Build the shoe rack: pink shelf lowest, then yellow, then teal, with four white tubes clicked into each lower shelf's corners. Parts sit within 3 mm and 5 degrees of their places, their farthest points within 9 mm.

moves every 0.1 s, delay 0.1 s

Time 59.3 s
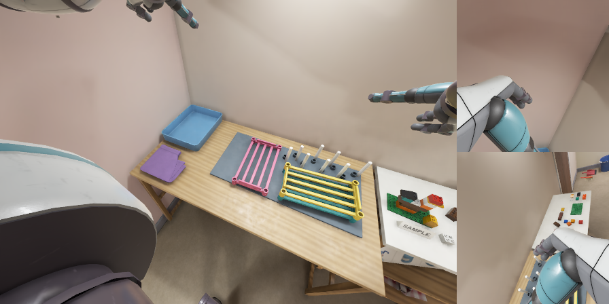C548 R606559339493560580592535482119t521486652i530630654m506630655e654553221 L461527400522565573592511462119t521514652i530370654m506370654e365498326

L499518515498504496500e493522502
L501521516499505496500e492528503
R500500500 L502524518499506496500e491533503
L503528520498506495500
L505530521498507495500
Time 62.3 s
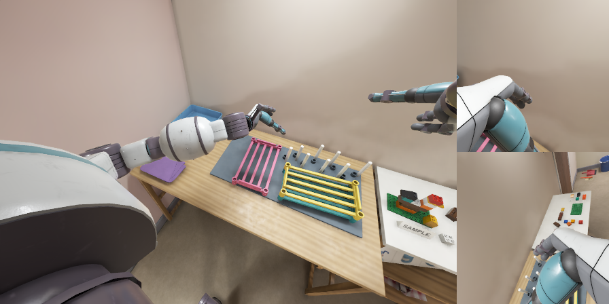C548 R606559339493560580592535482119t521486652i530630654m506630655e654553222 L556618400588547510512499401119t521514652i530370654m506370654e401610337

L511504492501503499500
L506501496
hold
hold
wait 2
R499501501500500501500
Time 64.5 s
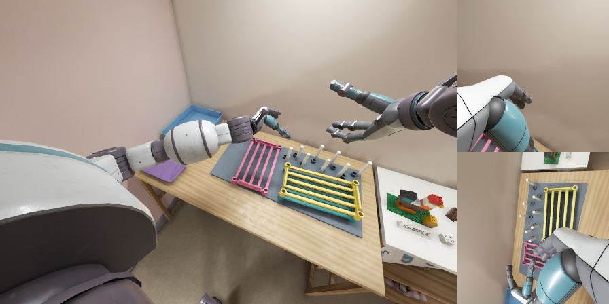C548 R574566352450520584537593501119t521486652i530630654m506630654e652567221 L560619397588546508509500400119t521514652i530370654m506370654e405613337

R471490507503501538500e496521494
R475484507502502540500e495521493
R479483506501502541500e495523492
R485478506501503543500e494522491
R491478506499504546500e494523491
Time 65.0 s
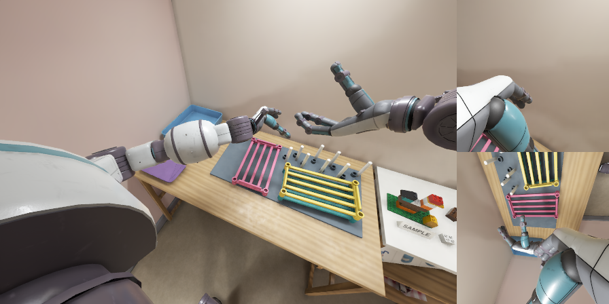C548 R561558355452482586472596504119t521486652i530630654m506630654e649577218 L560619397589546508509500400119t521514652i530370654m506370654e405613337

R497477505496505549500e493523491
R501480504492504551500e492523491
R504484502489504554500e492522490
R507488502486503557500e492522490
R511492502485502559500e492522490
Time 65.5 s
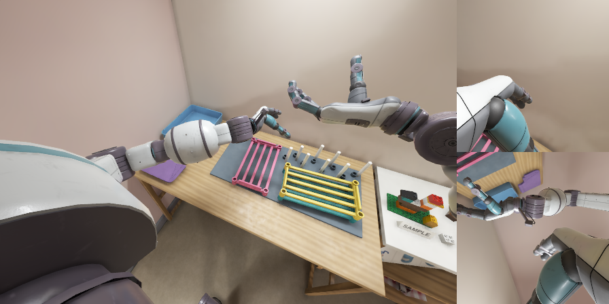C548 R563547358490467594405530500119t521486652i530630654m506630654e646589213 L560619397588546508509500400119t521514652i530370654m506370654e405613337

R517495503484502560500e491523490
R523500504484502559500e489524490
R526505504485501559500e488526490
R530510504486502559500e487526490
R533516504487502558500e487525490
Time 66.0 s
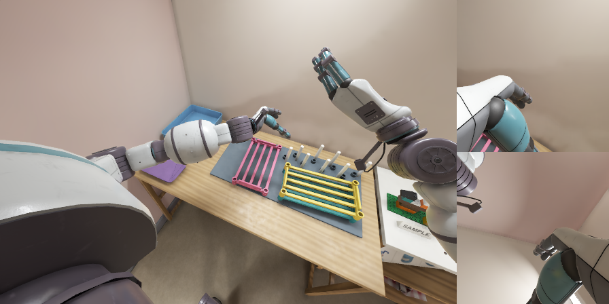C548 R576549360513497599425434508119t521486652i530630654m506630654e642598208 L560619397588546508509500400119t521514652i530370654m506370654e404613337

R535521503488503557500e488522490
R537527502490504555500e489520490
R537533501491506554500e489519490
R537537499492508551500e490517490
R536540497493509549500e490515491
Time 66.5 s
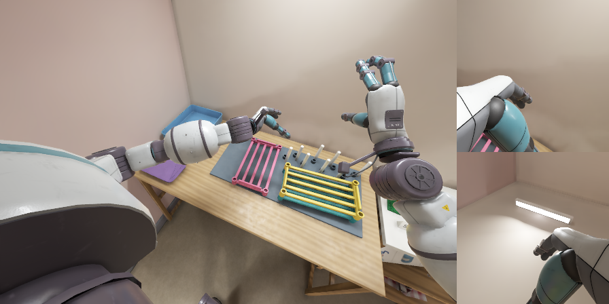C548 R592562361508524597502403524119t521486652i530630654m506630654e638605204 L560619397588546508509500400119t521514652i530370654m506370654e404613337

R534544494493511546500e491514490
R532546492494512543500e491513491
R528547489495513539500e492512492
R525548487495513536500e492511492
R522546486495514533500e493510493
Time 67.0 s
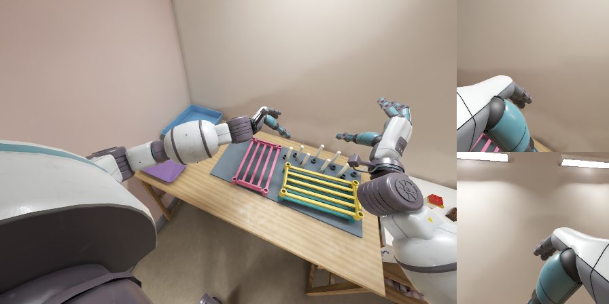C548 R608587356501537593576439524119t521486652i530630654m506630654e633613197 L560619397588546508509500400119t521514652i530370654m506370654e404613337

R519543485496514530500e493508494
R516543483496514526500e494508494
R513539483496513523500e495507495
R511535483496512520500e495506496
R509530485497511517500e496505497
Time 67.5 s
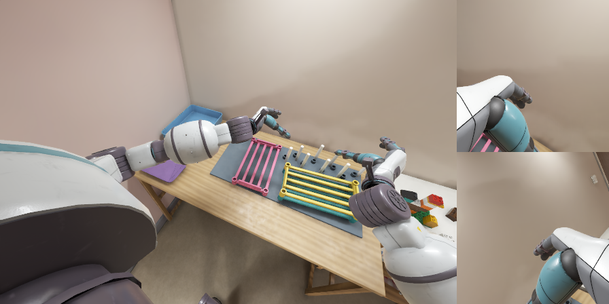C548 R616606348502542591597477508119t521486652i530630654m506630654e631616194 L560619397588546508509500400119t521514652i530370654m506370654e404613337

R507526486497510514500e496504497
R505522488497508511500e497503499
R503516491498507508500e498502499
R502512493498505506500
R501507496
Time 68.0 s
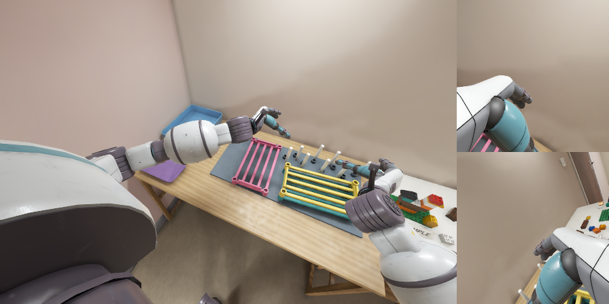C548 R619618342507546589600499493119t521486652i530630654m506630654e629618192 L560619397588546508509500400119t521514652i530370654m506370654e404613337

R500503498499501501500
hold
hold
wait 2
R501502501t500503501i500497501m500497500 L501502500t500497501i500503501m500503500
R501505502t500506501i500494501m500493500 L502505500t500494501i500506501m500507500
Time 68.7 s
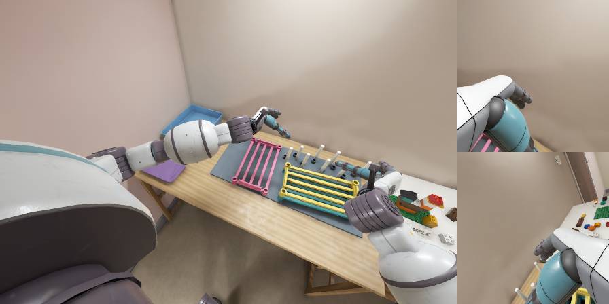C548 R619619341507546588600500492119t521486652i530630654m506630654e628619192 L560619397588546508509500400119t521513652i530370654m506370654e405613337

R500509504t500509501i500491501m500490500 L504509500t500491501i500509501m500510500
R500511505t500510500i500490500m500490500 L505511501t500490500i500510500m500510500e504504499
R500514507t500510500i500490500m500490500 L506514501t500490500i500510500m500510500
R501517508t500510500i500490500m500490500e497504504 L507517501t500490500i500510500m500510500
R501520509t500511500i500490500m500489500e496504505 L509521500t500489500i500510500m500511500
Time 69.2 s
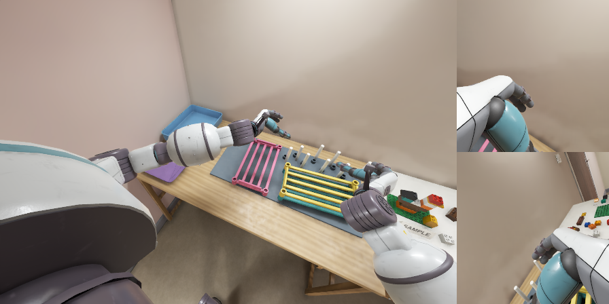C548 R619624344507547588600500492094t522501653i530614655m506615654e626621194 L562624398588546508509500400093t522499653i530386655m506385654e407616336

R501521510t500511500i500490500m500489500e495505505 L510522501t500489500i500510500m500511500
R501522510t500511500i500490500m500489500 L510522501t500489500i500510500m500511500
R500523510t500511500i500489500m500489500 L510523501t500489500i500511500m500511500
R500522510t500510500i500489500m500489500 L510522501t500490500i500511500m500511500
R501521509t500509500i500489500m500489500e494506506 L510522501t500491500i500511500m500511500e512510494
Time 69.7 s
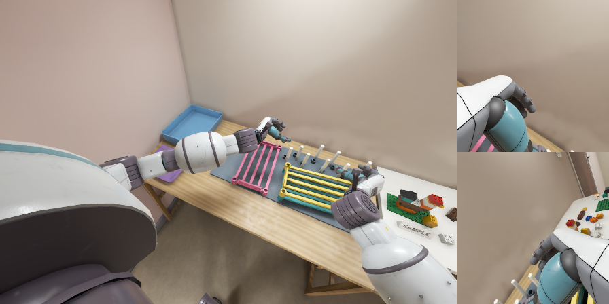C548 R620634348507547588600500492063t522516653i530599655m506600655e624624196 L567634398588546508509500400063t522484653i530401655m506401655e412621333

R501520509t500509500i500489500m500489500e495504506 L508521501t500491500i500511500m500511500
R501518508t500509500i500494500m500495500e495504506 L508518501t500491500i500506500m500505500
R500516507500500501500t500508500i500495500m500495500e495505505 L506515501t500492500i500505500m500505500
R500512505t500502499i500495499 L505513500t500498499i500505499
R500508503t501511497i500488497m500493498 L504508500t501489497i500512497m500507498
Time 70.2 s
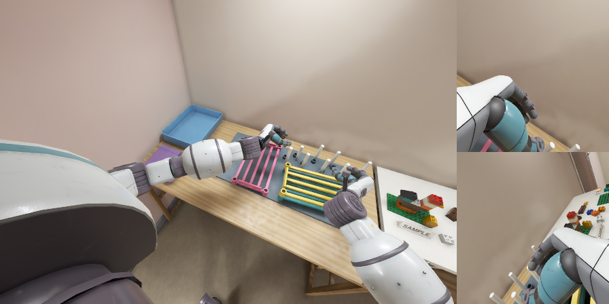C548 R620644353507547588600500492036t522530653i530586655m506586655e621626198 L571644398588546508509500400036t522470653i530415655m506414655e417626330

R500505502t500501500i500499500m500499500 L503505500t500499500i500501500m500501500
Rt500503500i500499500m500499500 Lt500497500i500501500m500501500
R500502501t500510498i500495499m500496499 L500501500t500490498i500504499m500503499
Rt500498500i500503500m500501500 Lt499502501i500497501m500499501
Rt499496501i500505501 Li500495501m500498501
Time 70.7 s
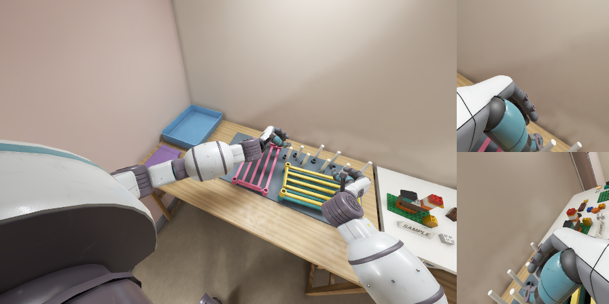C548 R620646354507547588600500492018t522540651i530576653m506580653e620628199 L572646399589546508509500400018t522460651i530423653m506420653e418628329

Rm500503501
R501502503t500497501 L503503499
R502506509 L509507498
R502508511 L510509498
hold
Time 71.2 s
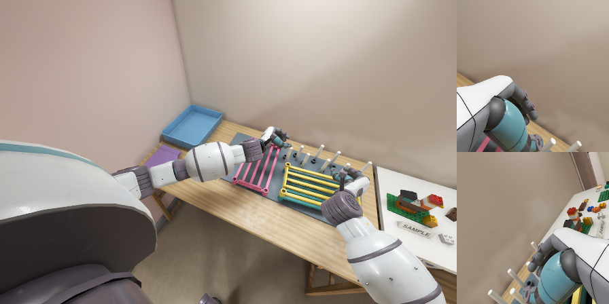C548 R621647355507547588600500492030t521533653i530583654m506583654e619628201 L574648398589546508509500400030t521467653i530417655m506417655e420629329

R501501502 L501501500
hold
L500500499
R500501501 L502501500
R500505507 L508505501
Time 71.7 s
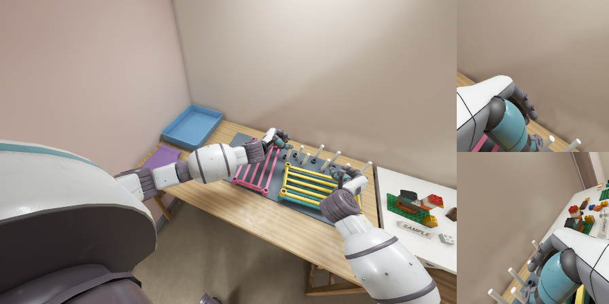C548 R621649357507547588600500492030t521533653i530583654m506583654e618629202 L575649398589546508509500400030t521467653i530417655m506417655e422630328

R501509515e497501514 L515509502
R502513523 L522514502
R503515528 L527517503e529508499
R502518529 L530518503
R502518528 L528517503
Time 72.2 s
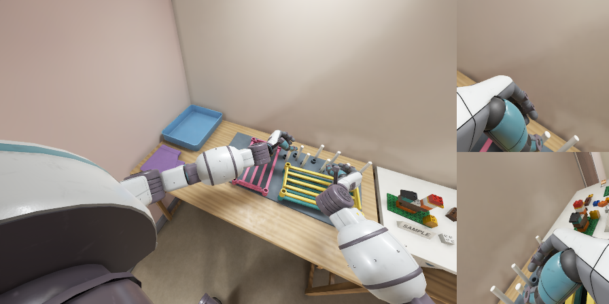C548 R622653365507546588600501492030t521533653i530583655m506583654e616630209 L583654399589546508509500400030t521467653i530417655m506417655e430633327

R502516523e491502522 L523516502
R501514517t500502500i500499500m500499500 L517516501t501497500i500502500m500502500
R502512511t500505500i500495500m500495500 L511513501t501494500i500505500m500505500
R500512507 L507512500t500494500m500506500
R500508503t500504500i500495500m500495500 L504507499t500495500i500505500m500506500
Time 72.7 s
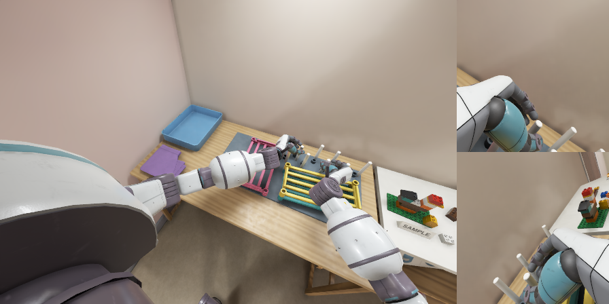C548 R623662376507547588600501492024t522536653i530580655m506580654e611632219 L594662400589546508509500400023t522463653i530420655m506420655e443637325

Rt500504500i500495500m500495500 Lt500495500i500505500m500506500
Ri500495500m500495500 Lt500495500i500505500m500506500
Rt500504500i500495500m500495500 L499500500t500495500i500505500m500506500
Rt500504500i500495500m500495500 L500500500500500501500t499500500i500505500m500501500
Rt500499500i500495500m500498500 Lt500496498i500502499m500502498
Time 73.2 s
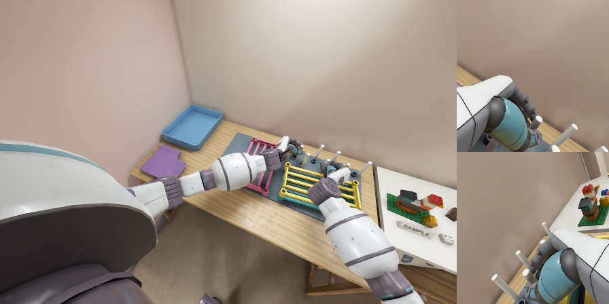C548 R623663377507547588600500492013t522540653i530573655m506574655e610632220 L595664400589546508509500400012t522458654i530426655m506427655e444637324

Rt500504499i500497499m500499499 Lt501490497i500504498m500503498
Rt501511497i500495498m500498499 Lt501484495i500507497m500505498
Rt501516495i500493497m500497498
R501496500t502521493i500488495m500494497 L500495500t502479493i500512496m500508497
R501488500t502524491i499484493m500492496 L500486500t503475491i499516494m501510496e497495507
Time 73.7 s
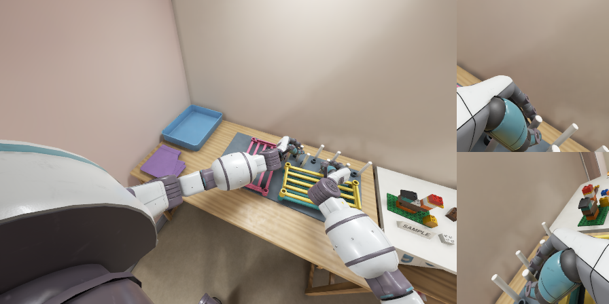C548 R623663377507547588600500492010t522542653i530571655m506572654e610632220 L595664400588547508509500400009t522457653i530427654m506427655e444637325

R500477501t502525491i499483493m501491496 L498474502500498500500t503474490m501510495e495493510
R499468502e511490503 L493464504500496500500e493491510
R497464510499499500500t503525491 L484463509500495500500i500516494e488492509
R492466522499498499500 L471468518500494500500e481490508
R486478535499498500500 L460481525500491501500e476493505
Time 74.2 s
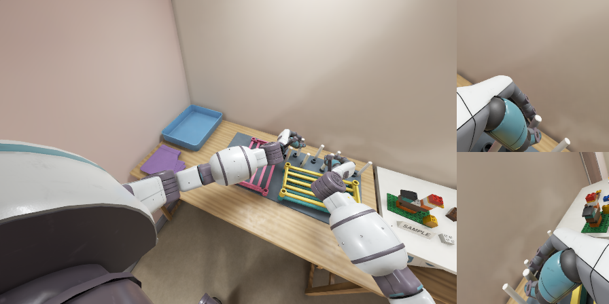C548 R622650380506547588600500493008t522543653i530571654m506572654e614628224 L591649403588547513514500401008t522456653i530428654m506428655e438633329

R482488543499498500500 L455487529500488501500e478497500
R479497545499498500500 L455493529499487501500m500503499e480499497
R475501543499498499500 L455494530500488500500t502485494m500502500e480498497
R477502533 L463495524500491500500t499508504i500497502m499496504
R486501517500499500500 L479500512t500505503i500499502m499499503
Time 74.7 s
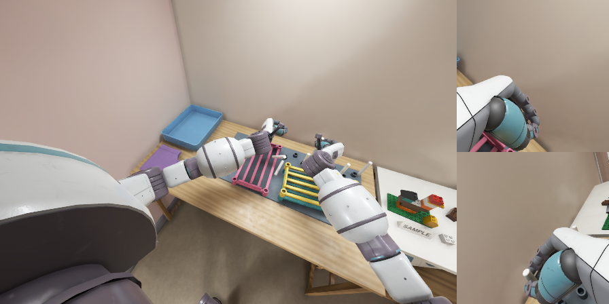C548 R613646398503548587600500496008t522543653i530571654m506572654e607626240 L571643416583548528532500405000t522446650i530433653m506436651e429631329

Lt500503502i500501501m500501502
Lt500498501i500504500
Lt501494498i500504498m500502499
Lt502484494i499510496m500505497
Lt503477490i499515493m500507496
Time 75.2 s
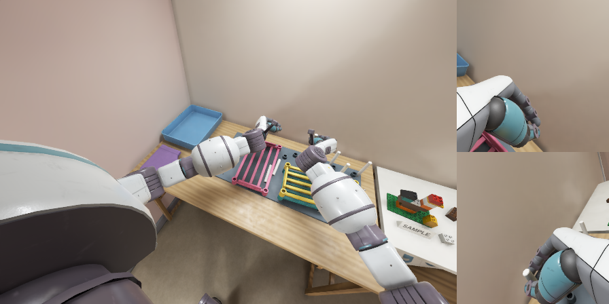C548 R610646402503548588600500497008t522543653i530571654m506572654e604626245 L565643419582548531535500406000t521449653i530434654m506436654e427631329

R500500499 L500500498t502482493i499513495m501505498
R504498494 L504502490500501500500t501495497i500503498m500496500
R509496488 L508504480500503499500t500512501i500489501m500486502
R514493480 L513506467501504498500t500522501i501484501m500480502e498509487
R517492474 L516507458501505498500i501484502m500483502e498511484
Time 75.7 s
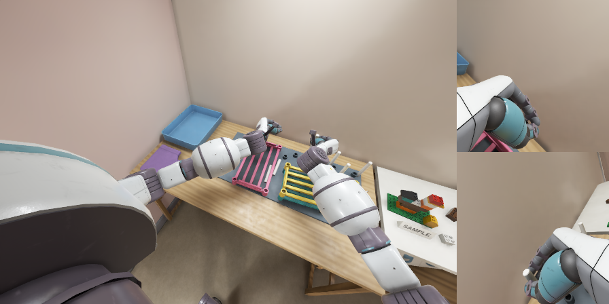C548 R612645399503548587600500497008t522543653i530571654m506572654e607626240 L567645414583547529533499406002t521451652i530429654m506429654e426633325

R521490469 L518509453501506498500t500512501i500491500m500491500e499513482
R522490468 L518509452501506498500e500514480
R521490470 L518509453501506497500e501514480
R518491474 L516508458500505497500e501512482
R513495481 L512507467500504498500t500499500i500501500
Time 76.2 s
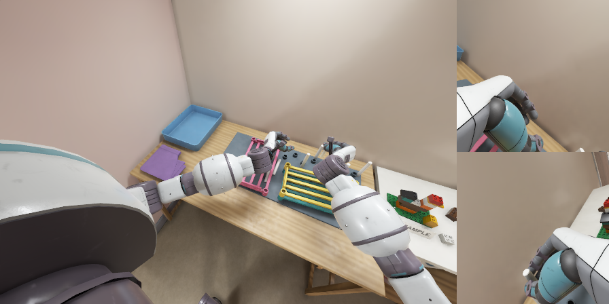C548 R622640384503548588600500497008t522543653i530571654m506572654e617624226 L576648390588543522524500403032t521468653i530416654m506417654e427640316

R508496488 L508503479500503499500
L504502491
R502500499 L501502498500501500500
hold
hold
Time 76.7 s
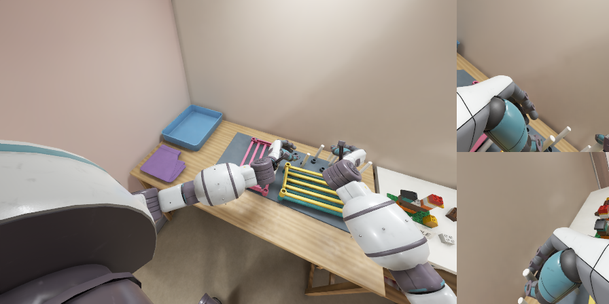C548 R625639380502548588600500497008t522543653i530571654m506572654e619624222 L579650383589542519521500402030t521467653i530417654m506417654e427641313

hold
hold
L507504501
L515508503
L523513504
L527515506e527505500
